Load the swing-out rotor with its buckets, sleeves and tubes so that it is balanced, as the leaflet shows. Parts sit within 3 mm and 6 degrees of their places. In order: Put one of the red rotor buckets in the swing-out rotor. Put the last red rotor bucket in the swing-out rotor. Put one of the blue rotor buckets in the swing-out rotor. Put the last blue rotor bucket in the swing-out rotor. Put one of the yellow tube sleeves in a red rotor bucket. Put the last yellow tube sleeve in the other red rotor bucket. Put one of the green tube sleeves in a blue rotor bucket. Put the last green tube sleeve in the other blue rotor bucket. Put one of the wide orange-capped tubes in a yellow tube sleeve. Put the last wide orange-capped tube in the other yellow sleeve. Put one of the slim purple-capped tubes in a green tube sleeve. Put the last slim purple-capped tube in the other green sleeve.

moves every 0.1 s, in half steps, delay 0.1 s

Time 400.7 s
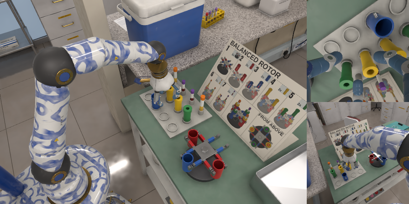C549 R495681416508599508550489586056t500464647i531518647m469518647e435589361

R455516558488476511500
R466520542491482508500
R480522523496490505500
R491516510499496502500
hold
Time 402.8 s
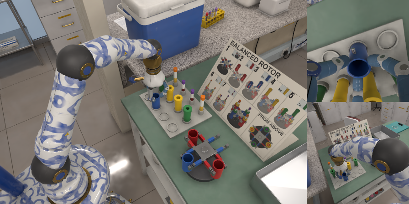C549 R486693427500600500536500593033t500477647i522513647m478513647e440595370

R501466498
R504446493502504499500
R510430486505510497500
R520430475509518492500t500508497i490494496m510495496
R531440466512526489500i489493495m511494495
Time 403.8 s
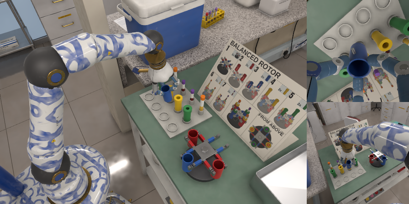C549 R499669413517597515565477572033t500477646i522512646m479513646e428584353

R539486455514532489500
R541490456512532493500
R541492454509534497500
R541492454508536500500
R543492455508536502500
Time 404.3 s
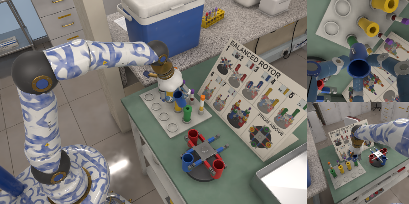C549 R511666400528594518583467545033t500477646i522512646m479513646e427583348

R542492456506534502500
R542492456505534504500
R542492456505536506500
R542492456503534509500
R542492456500532513500
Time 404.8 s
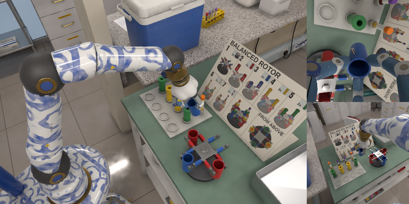C549 R522664388528595513595471513033t500477646i522512646m479513646e432584349

R542492456497532516500
R544494457497532518500
R544496457497530518500
R545496455496530520500
R546494453496530520500
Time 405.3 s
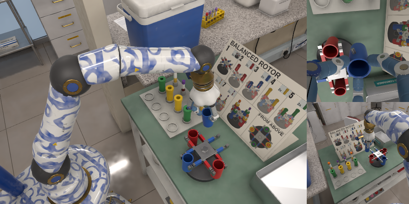C549 R534662375513599505598488484033t500477646i522512646m479513646e447592353

R550496451497528518500
R550500452497526518500
R539510462496520513500
R525516474498512508500
R510508486
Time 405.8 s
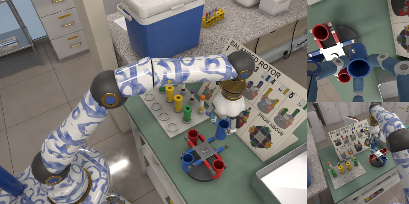C549 R545664364499600500593501464033t500477646i522512646m479513646e464605353

hold
hold
hold
R499512502501504498500
R499524504501506496500
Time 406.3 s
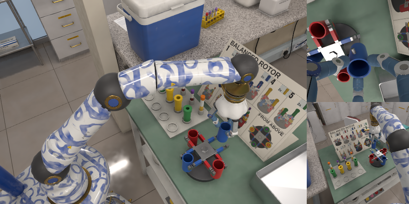C549 R545665363500600500593500463033t500477646i522512646m479513646e464605353

R497522503
R498516499
R500514500t500508497i488494495m511493495
R500518500
R500528500
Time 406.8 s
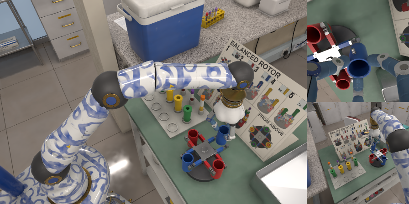C549 R545671364501600501592499461033t500477646i522513646m479513646e463604354

R500540500
R500546500
R500544500
R500532500
R500522500
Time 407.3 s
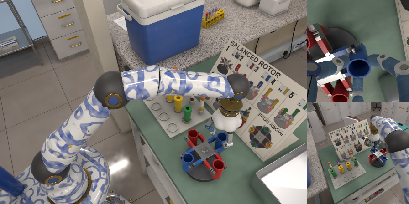C549 R545682364501600501592499461033t500477646i522513646m479513646e464605355

R500514500e504500495
R500510500e502500494
hold
hold
hold
Rt500504499i494497498m506497498
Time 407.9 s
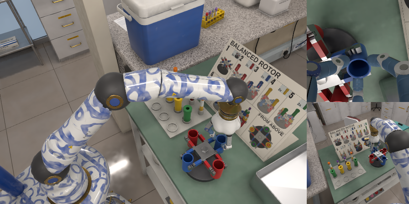C549 R545684364501600501592499461033t500477646i522512646m479512646e465606354

R500496500t500501500i499500500m501500500
R500484500t500499500i501501500m499500500
R499472502t500499500i501501500m499501500
R492464512499496498500t500498499i502501499m498501499
R481464528500490494500t500497500i502501500m498501500
R470476545503482489500t500491500i507504500m493504500
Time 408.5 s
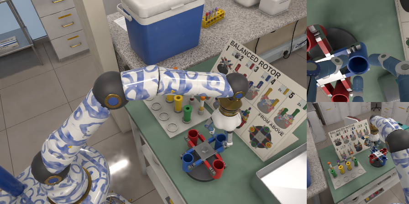C549 R544678366503600500593498464037t500475646i524514646m477514646e461602354

R462488557505474485500t500491500
R462496557504470480500
R463500554504470480500m497501500
R466502550503470482500
R468502551503470482500
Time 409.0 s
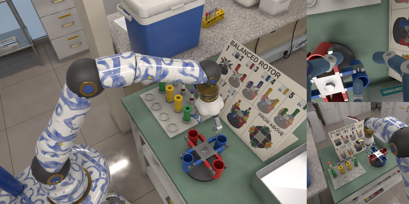C549 R535676381518598507598483488054t500465646i530517647m470517646e446592355

R468502551503468482500
R467504548501468484500
R467506548500468487500
R468506551499466489500
R467506553496466493500
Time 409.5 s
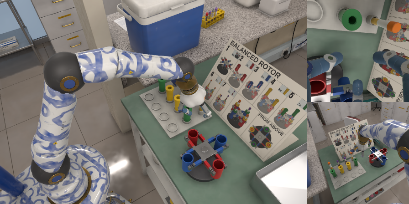C549 R526677395529594515593468518054t500465646i531518647m469517646e438588354

R465506554495466496500
R463506560494464498500
R463510562494464498500
R459514565494466498500
R459516565494470498500
